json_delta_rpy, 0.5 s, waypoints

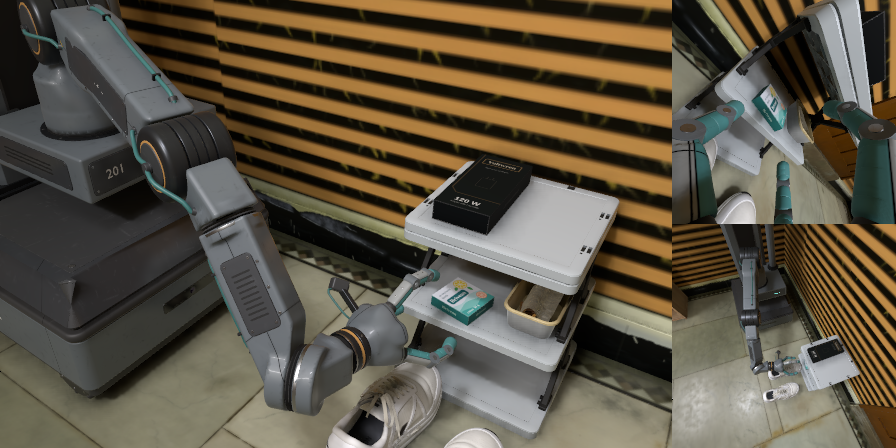R 699 78 224, 21 97 -14, 86 -12 49, 101, tips 0 -58 147, 50 29 147, -53 29 146. Camera 967 -556 794, -48 70 -53, 83 56 0

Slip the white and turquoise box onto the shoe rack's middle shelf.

{"arm": {"position": {"x": -10.9, "y": -50.5, "z": 13.1}, "rotation": {"roll": 0.0, "pitch": 0.0, "yaw": 0.2}, "grip": 0.77, "thumb": {"thumb_x": 0.0, "thumb_y": -4.8, "thumb_z": -0.1}, "index": {"index_x": 4.0, "index_y": 2.4, "index_z": -0.1}, "middle": {"middle_x": -1.0, "middle_y": 2.5, "middle_z": 0.2}}}
